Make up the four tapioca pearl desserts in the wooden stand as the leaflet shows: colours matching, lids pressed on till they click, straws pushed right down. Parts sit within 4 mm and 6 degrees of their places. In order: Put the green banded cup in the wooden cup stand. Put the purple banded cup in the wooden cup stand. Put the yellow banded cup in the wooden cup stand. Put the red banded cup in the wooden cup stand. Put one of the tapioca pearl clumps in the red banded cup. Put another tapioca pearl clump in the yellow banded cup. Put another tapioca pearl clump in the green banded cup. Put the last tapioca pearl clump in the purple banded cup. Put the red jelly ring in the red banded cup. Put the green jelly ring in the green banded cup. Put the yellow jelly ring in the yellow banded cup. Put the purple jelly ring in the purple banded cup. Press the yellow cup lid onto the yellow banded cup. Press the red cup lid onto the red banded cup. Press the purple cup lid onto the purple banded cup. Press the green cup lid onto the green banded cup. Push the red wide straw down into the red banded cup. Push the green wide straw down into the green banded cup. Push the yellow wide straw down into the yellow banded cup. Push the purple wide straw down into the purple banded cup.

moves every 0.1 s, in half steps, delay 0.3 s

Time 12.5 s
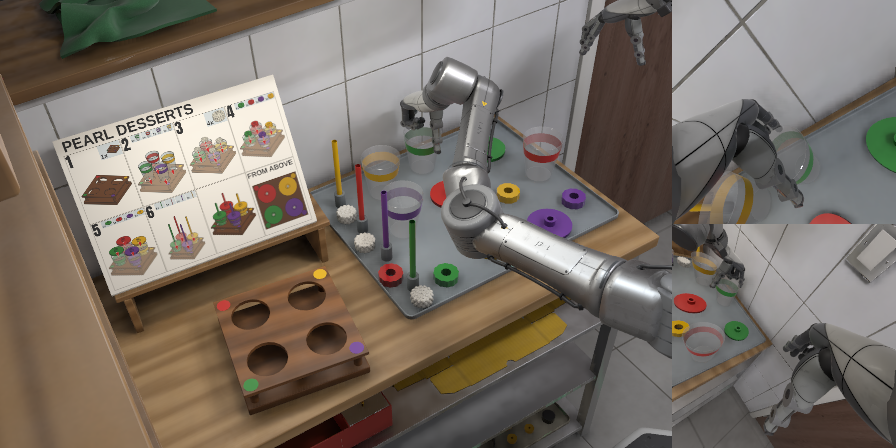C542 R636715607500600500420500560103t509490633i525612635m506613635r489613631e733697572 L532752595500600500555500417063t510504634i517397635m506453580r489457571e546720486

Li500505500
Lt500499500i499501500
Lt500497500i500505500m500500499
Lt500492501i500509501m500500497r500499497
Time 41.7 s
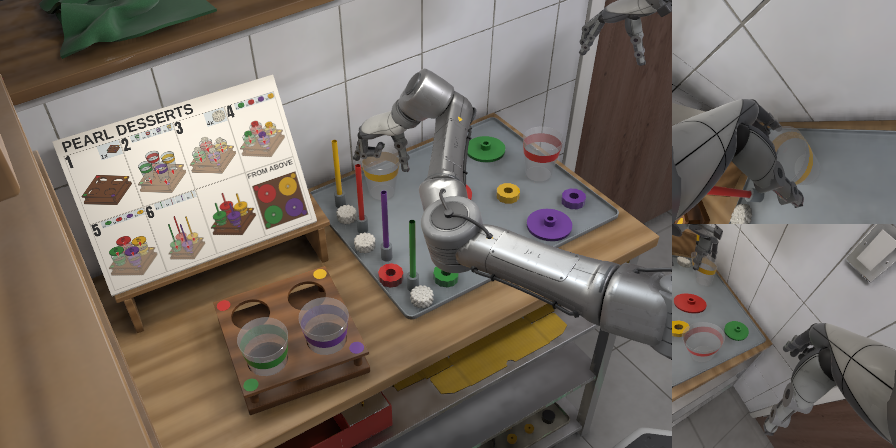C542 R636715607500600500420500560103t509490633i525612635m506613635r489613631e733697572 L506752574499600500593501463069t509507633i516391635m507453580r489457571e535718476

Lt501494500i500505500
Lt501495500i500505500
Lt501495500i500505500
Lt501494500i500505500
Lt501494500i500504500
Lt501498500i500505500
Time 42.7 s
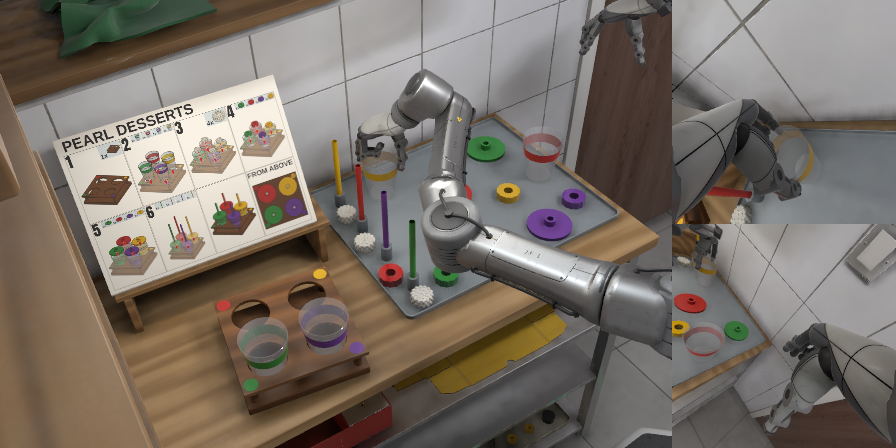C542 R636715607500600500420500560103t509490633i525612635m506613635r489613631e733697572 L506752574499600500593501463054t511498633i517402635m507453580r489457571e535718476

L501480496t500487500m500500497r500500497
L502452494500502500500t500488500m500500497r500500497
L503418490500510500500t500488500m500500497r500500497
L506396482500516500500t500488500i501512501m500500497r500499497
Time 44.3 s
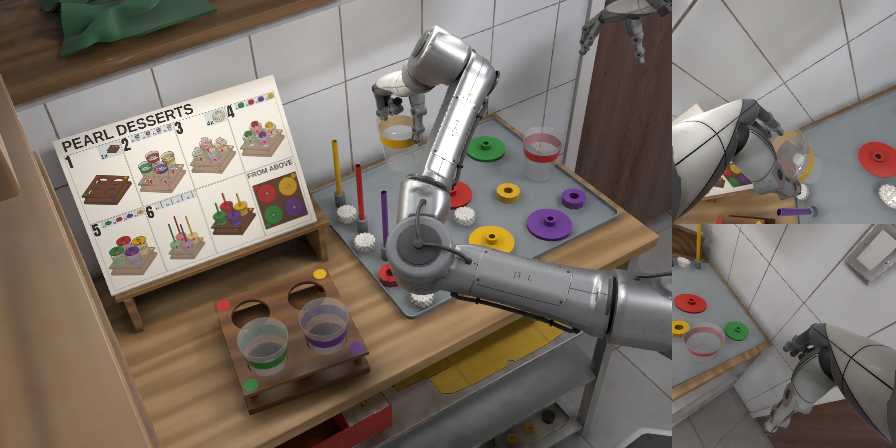C542 R635715607500600500420500560103t509490633i525612635m506613635r489613631e733697572 L517706539499600501563502422053t511496634i517402636m507452568r489453560e517700440

L454474407500498497500t500487500
L440476413500494497500t500487500
L426478421498490499500t500488500
L418480430498484499500t500488500
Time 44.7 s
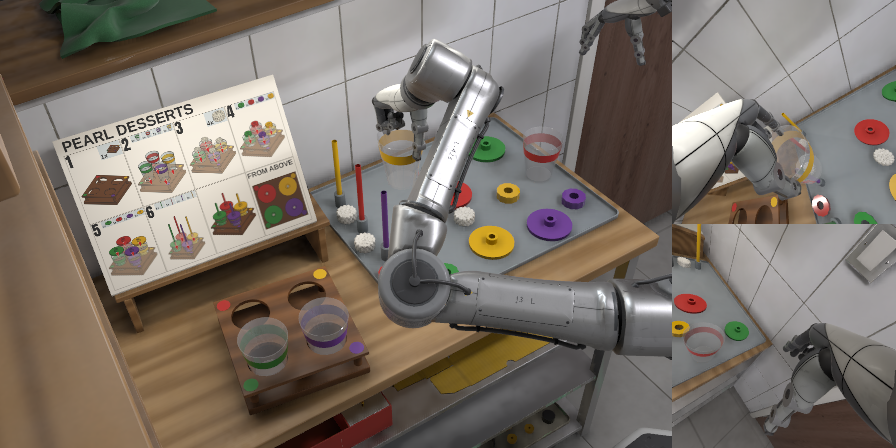C542 R635715607500600500420500560103t509490633i525612635m506613635r489613631e733697572 L512700517499600501559501419053t511496634i517403636m507452568r489453560e514697421

L410482434498480499500t500487500
L411490439498478499500t500487500
L419502448499476502500t500487500i500511500
L428516457499476502500t500487500
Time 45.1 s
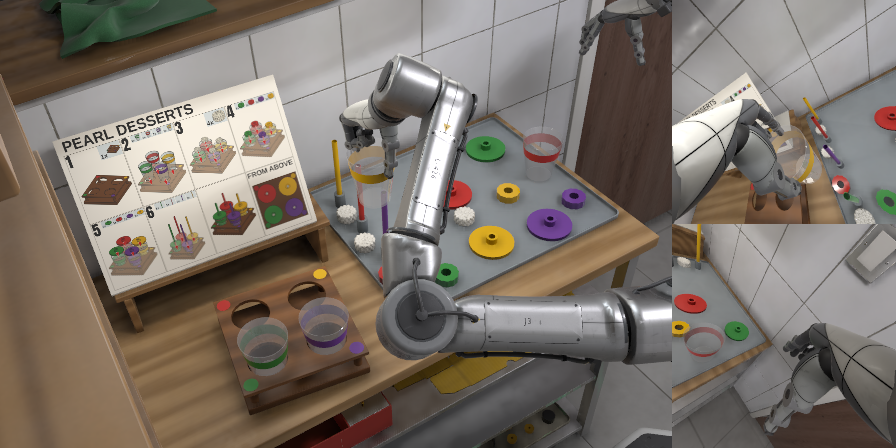C542 R635715607500600500420500560103t509490633i525612635m506613635r489613631e733697572 L497696504500600501565500424053t511496634i517403636m507452568r489453560e514694408

L434530459499478502500t500487500
L443546463499480502500t500488500
L451562469500480503500t500488500
L461578476500480503500t500488501e504518471
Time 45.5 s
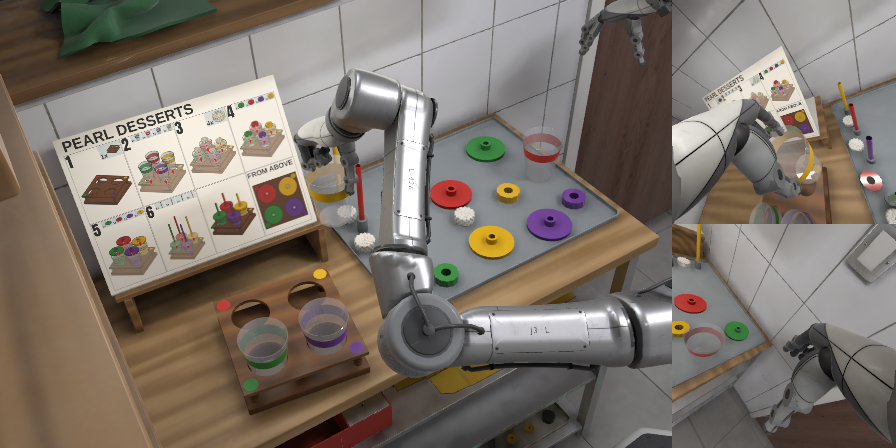C542 R635715607500600500420500560103t509490633i525612635m506613635r489613631e733697572 L480698493501600500577499436053t511496634i517403635m507452568r489453560e515694402

L470592480499482502500t500488501e504526471
L479602485500486500500t500487500
L488608489502488501500t500487500
L495590494502490501500t500488500
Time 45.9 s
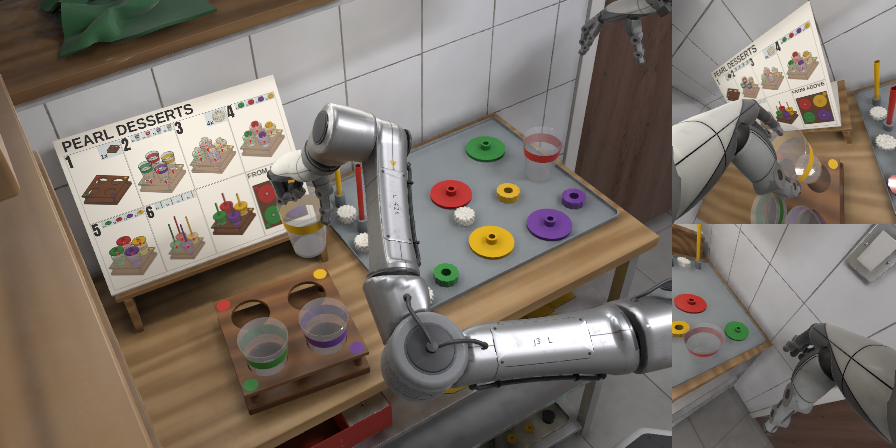C542 R635715607500600500420500560103t509490633i525612635m506613635r489613631e733697572 L469715487500600500586500449053t511496634i517403635m507452568r489453560e516698395

L501556498500494500500t500488500
L503526500t500488500
L503510500t500488500
L504504498t500488500
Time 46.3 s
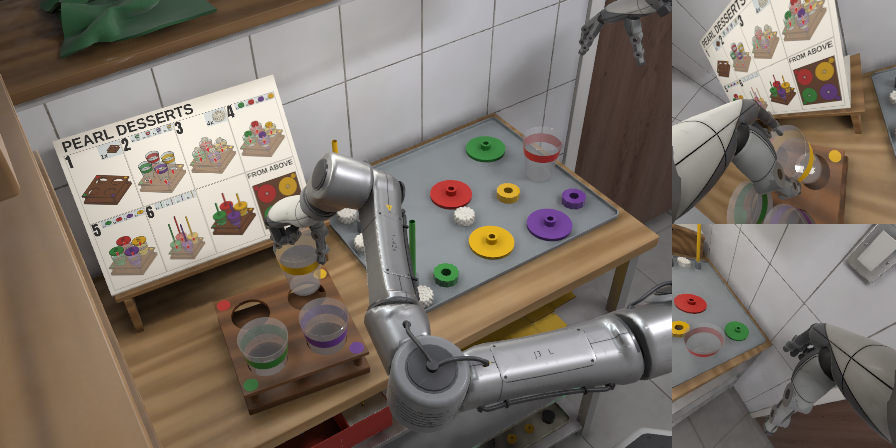C542 R635715606500600500420500560103t509490633i525612635m506613635r489613631e733697572 L467733486500600500589500455052t511496634i517403635m507452568r489453560e516704391

Lt500488500
Lt500488500
L501498498t500488500
Lt500488500
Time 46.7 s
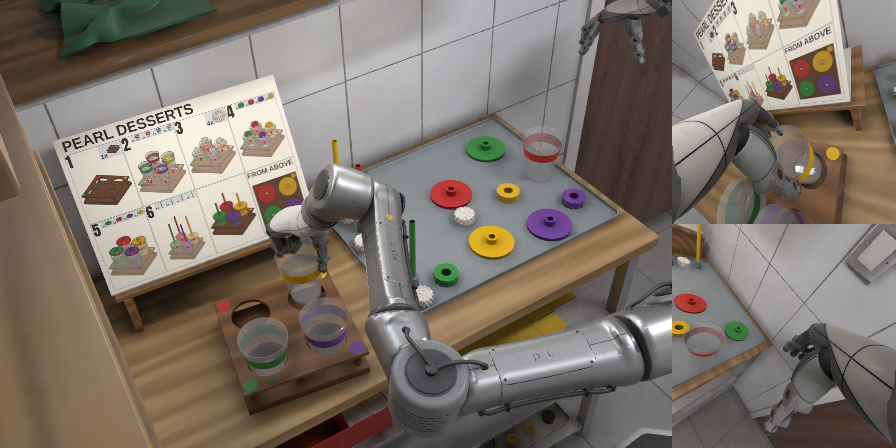C542 R635715607500600500420500560103t509490633i525612635m506613635r489613631e733697572 L467736486500600500590500456053t511496634i517403635m507452568r489453560e516705390

Lt500488500
Lt500488500
Lt500488500
L503496500t500488500
L504496501t500488500
Lt500488500
Lt500488500
Lt500488500
Lt500488500
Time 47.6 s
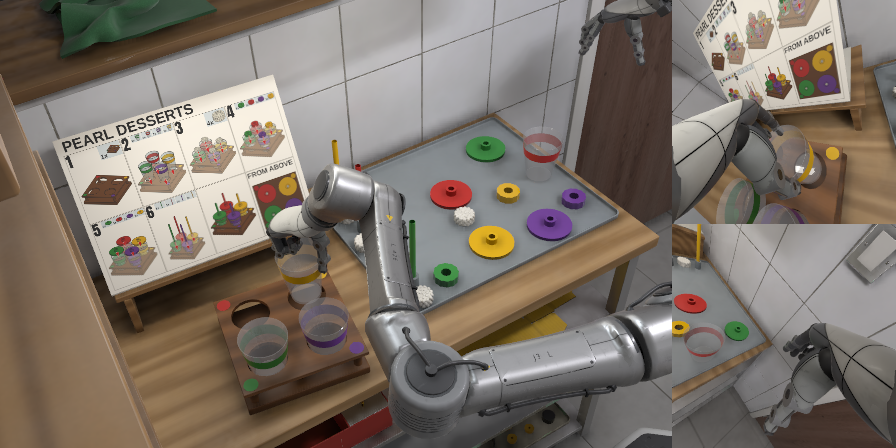C542 R635715607500600500420500560103t509490633i525612635m506613635r489613631e733697572 L467736486500600500590500455053t511496634i517403635m507452568r489453560e516705391

L503502500t500488500
L504518498500500503500t500488500
L506538495501500506500t500488500
L505550496501500506500t500488500
L504550498t500488500
L503538500t500488500
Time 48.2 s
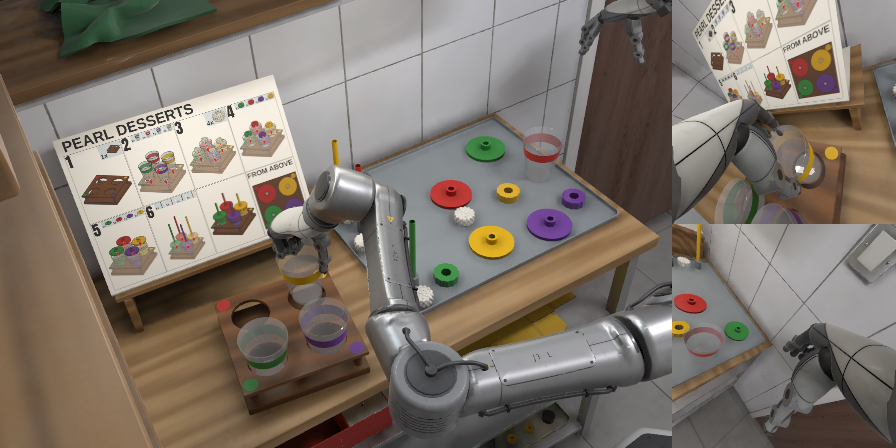C542 R635715607500600500420500560103t509490633i525612635m506613635r489613631e733697572 L467739486499600500590501455053t511496634i517403635m507452568r489453560e516706389

L503520500t500488500
L501508498t500488500
Lt500488500
Lt500488501
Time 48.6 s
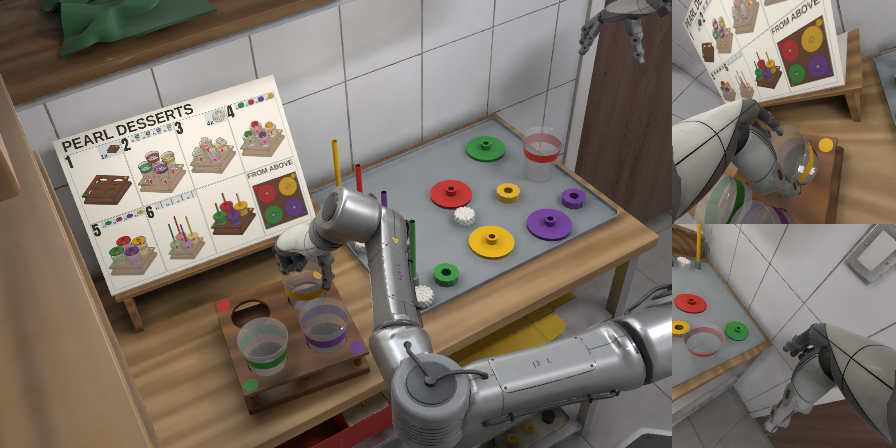C542 R635715607500600500420500560103t509490633i525612635m506613635r489613631e733697572 L467748486498600500590502456053t511496634i517403635m507452568r489453560e517710388

Lt500488501
Lt500491501i500508501
Lt500497500i500503500
Lt500500499i500499500
hold
Lt500501500
Li500499500
Lt499503500i500497500
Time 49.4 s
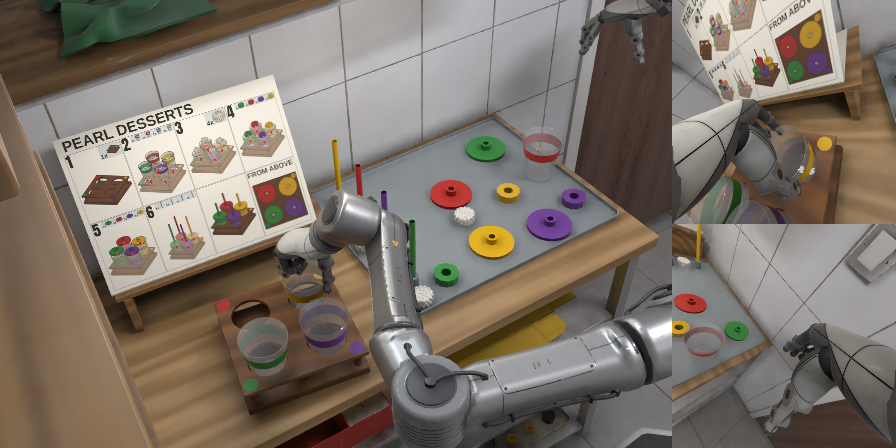C542 R635715607500600500420500560103t509490633i525612635m506613635r489613631e733697572 L467749486498600500590502456055t511497633i517401635m507452568r489453560e517710388

Lt499506500i500493500m500501504r500501503
Lm500501507r500503506
Lm500502508r500503507
Lm500500506r500502507
Lm500500505
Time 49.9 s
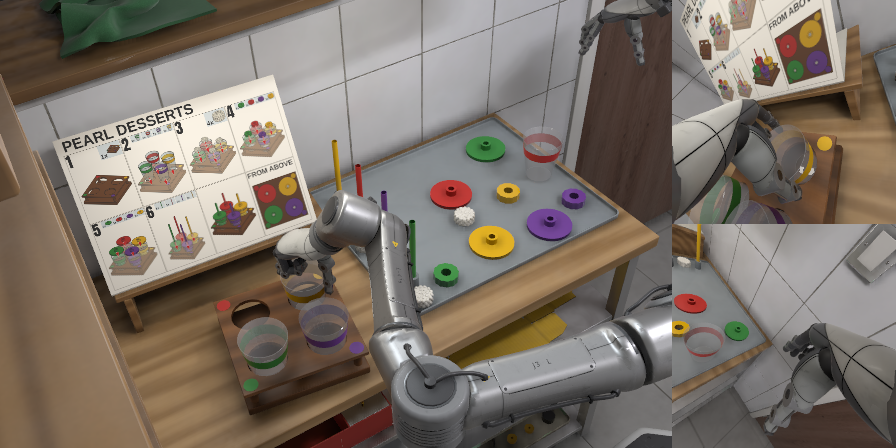C542 R635715607500600500420500560103t509490633i525612635m506613635r489613631e733697572 L467749486498600500590502456064t510503633i517394635m507453572r489455563e517710388

Lr500500503
hold
hold
L503482500t500502500i500498500
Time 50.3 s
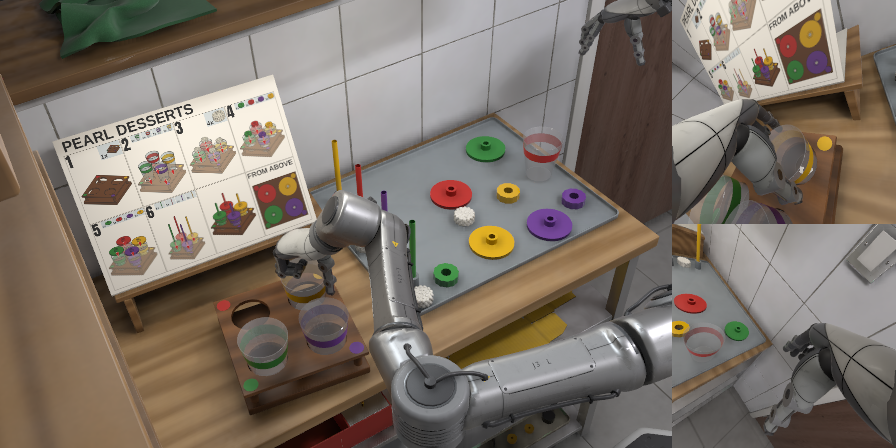C542 R635715607500600500420500560103t509490633i525612635m506613635r489613631e733697572 L467749486498600500590502456065t510504633i517393635m507453580r489457571e517710388

L503464500t500503500
L504446501
L509440504500502500500
Re497502500 L514448515e493484522
L524462528500504500500
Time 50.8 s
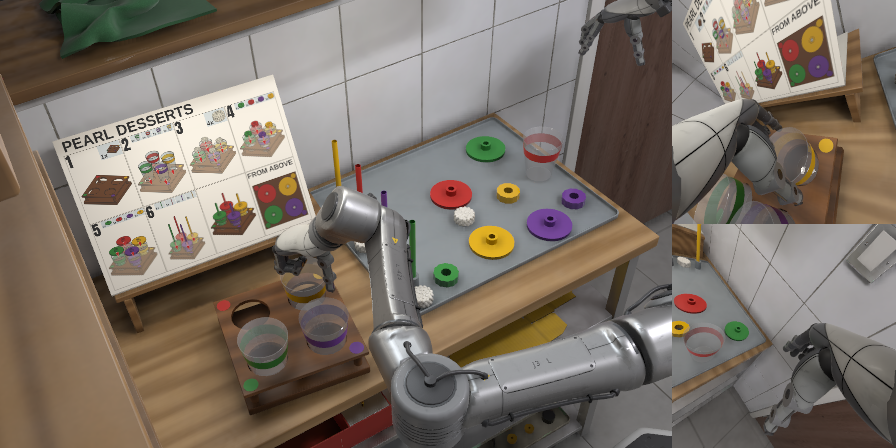C542 R635715607500600500420500560103t509490633i525612635m506613635r489613631e733697572 L468743486498600500590502456068t509507633i517391635m507453580r489457571e517708389

L542472548500508500500
L559476565500512500500
L573482573498514499500
L581488572498514499500
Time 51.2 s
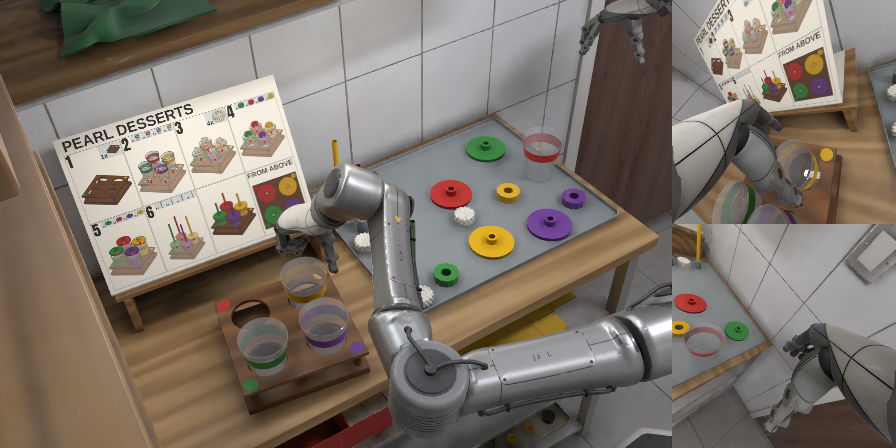C542 R635715607500600500420500560103t509490633i525612635m506613635r489613631e733697572 L471735490497600501588503453069t509507633i517391635m507453580r489457571e515706394

L585490570500514500500
L587492567500514500500
L589494565501514498500
L589494565501516498500e500508572
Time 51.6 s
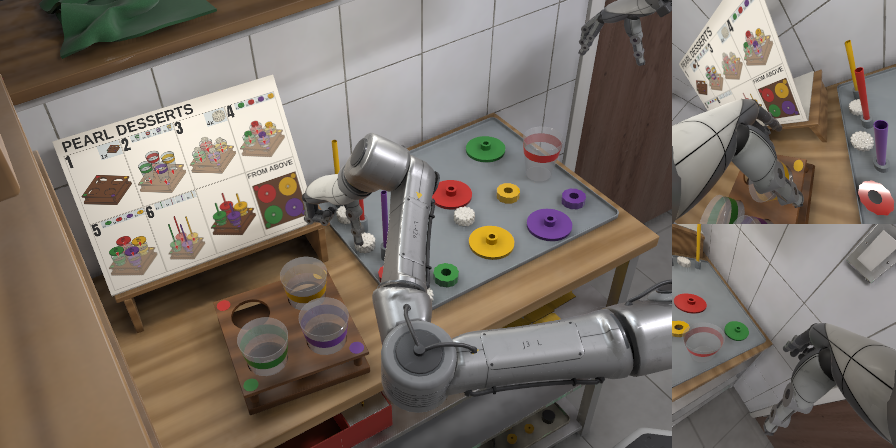C542 R635715607500600500420500560103t509490633i525612635m506613635r489613631e733697572 L486732505498600500583502445069t509507633i517391635m507453580r489457571e513710407

L589496565500516500500
L590496564500516500500
L591498562501516498500
L589496561500516497500
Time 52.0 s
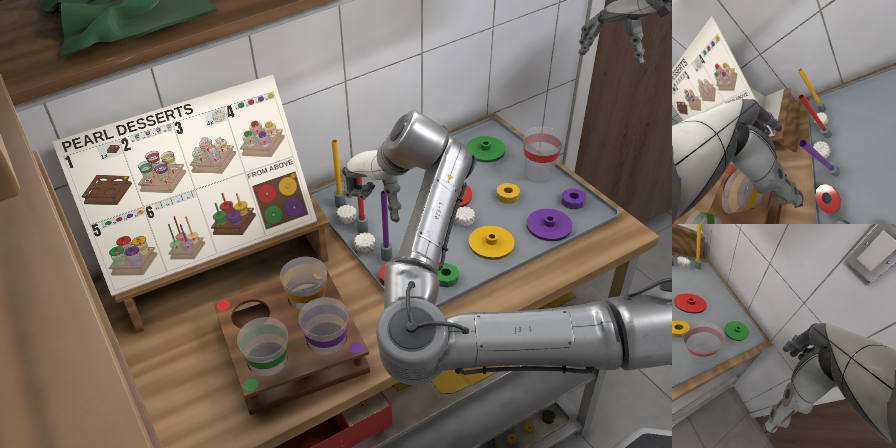C542 R635715607500600500420500560103t509490633i525612635m506613635r489613631e733697572 L507731521498600500576502435069t509507633i517391635m507453580r489457571e513712421

L589498561500514497500
L589496561500514500500
L589498561500516500500
L592498560501516498500e526500579
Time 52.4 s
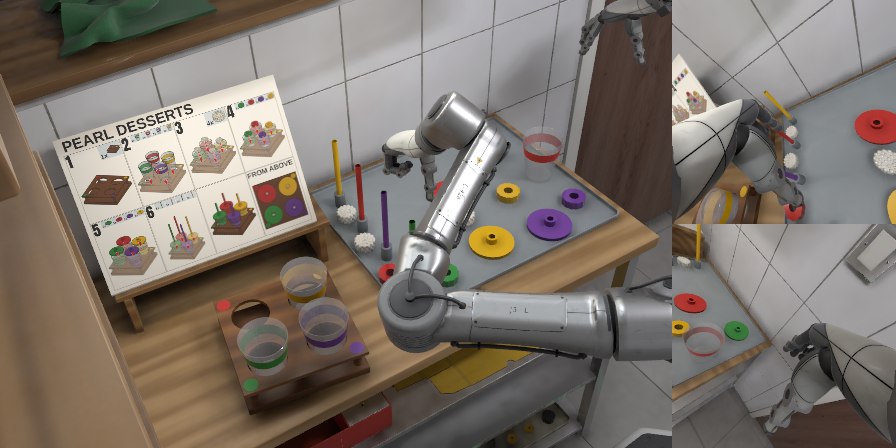C542 R635715607500600500420500560103t509490633i525612635m506613635r489613631e733697572 L524731533499600500569501428069t509507633i517391635m507453580r489457571e516714438

L591500559501516498500
L591498559501516498500
L591498559501516498500
L591498559501516498500
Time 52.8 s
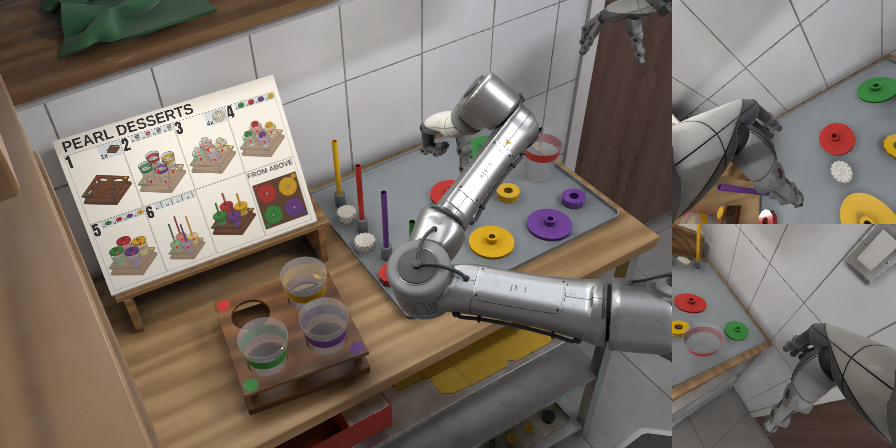C542 R635715607500600500420500560103t509490633i525612635m506613635r489613631e733697572 L543731546499600500561501421069t509507633i517391635m507453580r489457571e522714454

L590498556500516500500
L590498556500516500500
L592498557503516500500e550492567
L592500557503516500500e553490563
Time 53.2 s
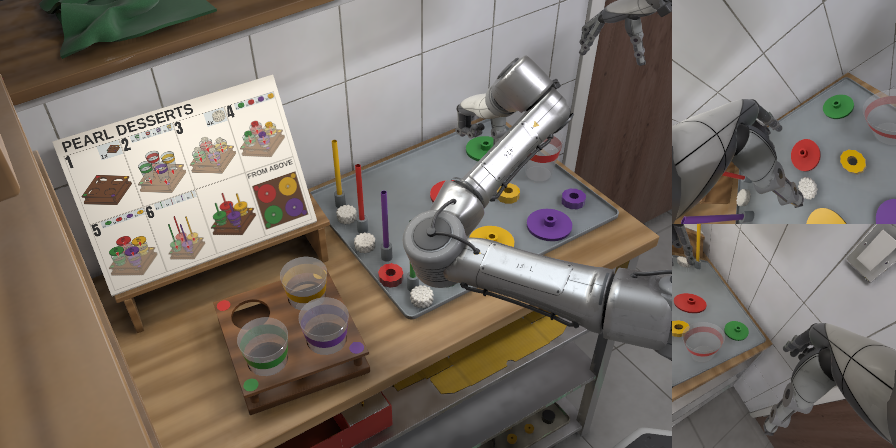C542 R636715607500600500420500560103t509490633i525612635m506613635r489613631e733697571 L563731559499600500551500414069t509507633i517391635m507453580r489457571e531714470

L590502556501516498500
L587504554501516498500
L573512546503514500500
L555522533503510500500
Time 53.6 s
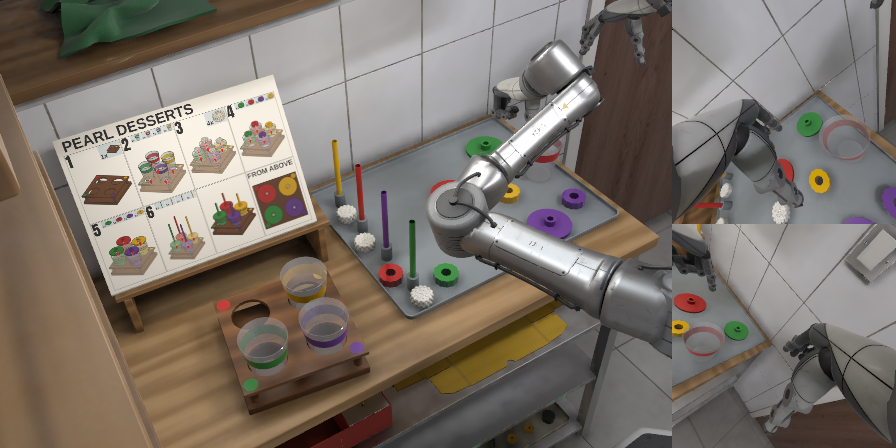C542 R636715607500600500420500560103t509490633i525612635m506613635r489613631e733697571 L585731573499600499540499408069t509507633i517391635m507453580r489457571e543712484

L533532519501506498500
L516536509501504498500
L504532501
L500522497
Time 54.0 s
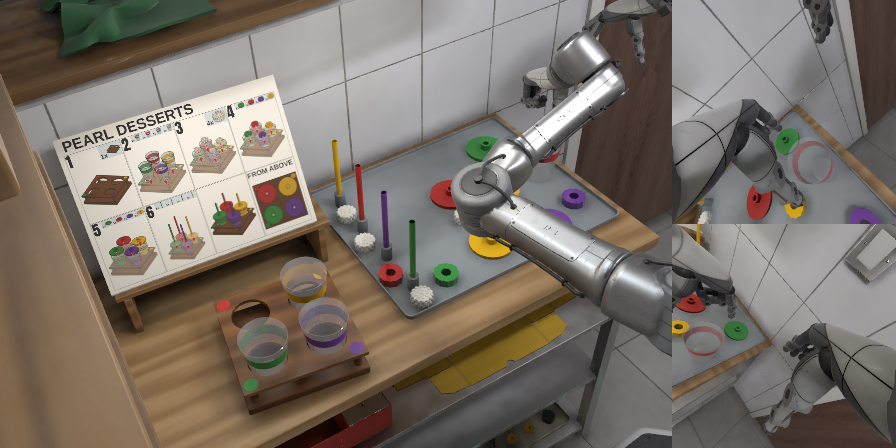C542 R636715607500600500420500560103t509490633i525612635m506613635r489613631e733697572 L597735581499600499533500406069t509507633i517391635m507453580r489457571e551713492

L500510497
hold
hold
hold
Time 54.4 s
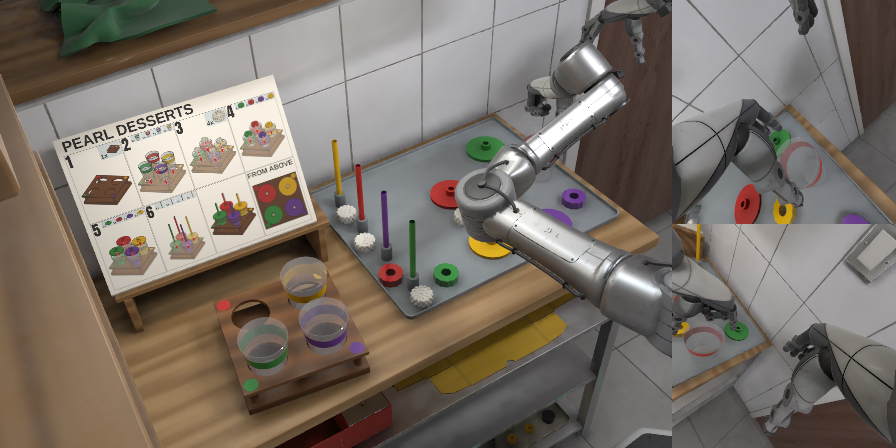C542 R635715607500600500420500560103t509490633i525612635m506613635r489613631e733697571 L598741581500600499532500405069t509507633i517391635m507453580r489457571e552717491

hold
hold
L496498495
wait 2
L500498497
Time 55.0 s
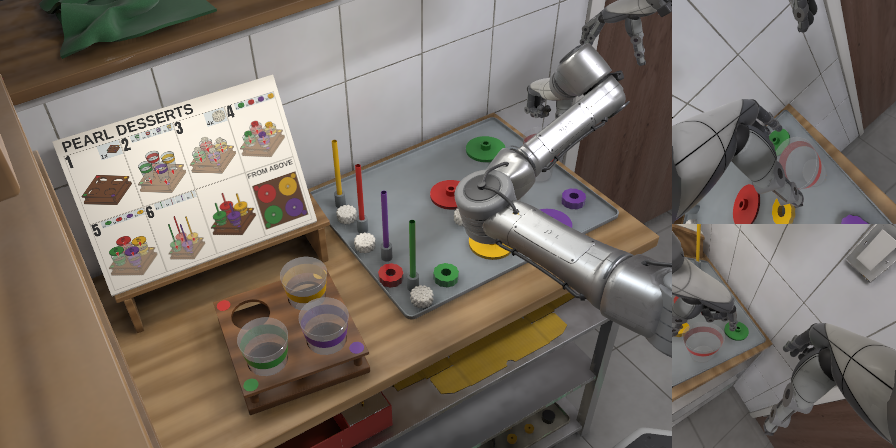C542 R636715607500600500420500560103t509490633i525612635m506613635r489613631e733697571 L598741581500600500532500405069t509507633i517391635m507453580r489457571e551717491

hold
L500502497
L498520496
L497538498
L497546498e499526494
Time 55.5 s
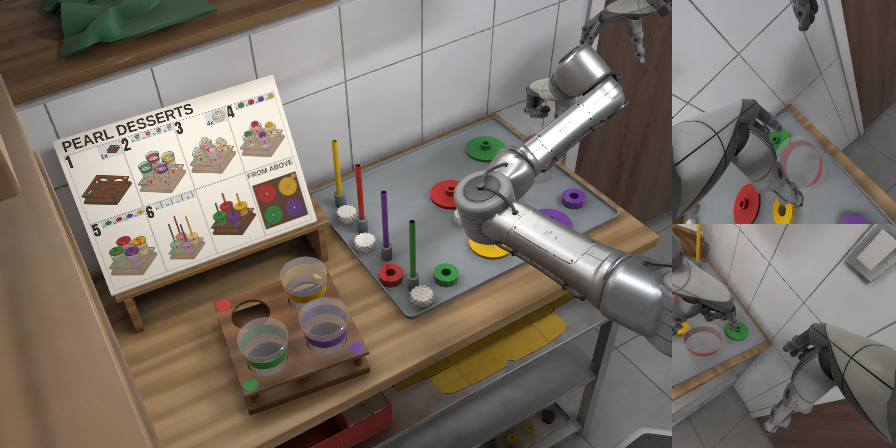C542 R636715607500600500420500560103t509490633i525612635m506613635r489613631e733697571 L598741581500600500532500405069t509507633i517391635m507453580r489457571e551717491

L500544497e498522493
L500528497
L500512497
hold
